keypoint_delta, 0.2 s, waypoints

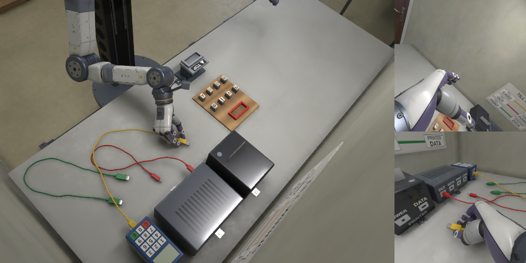R 64 962 515, 57 79 -24, -40 0 -92, 4, tips 16 32 125, 16 58 126, 6 44 67, -10 41 59, -21 40 53. L 267 601 835, 1 30 -95, -100 -5 -2, 96, tips 15 12 123, 21 -106 124, 4 -106 125, -13 -107 122, -28 -104 102. Camera 978, 11 86 50, 99 -13 0

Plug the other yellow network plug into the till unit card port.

R493469491499499494502499503t500509498i501490497m500500497r500501498l500501498 L500500500
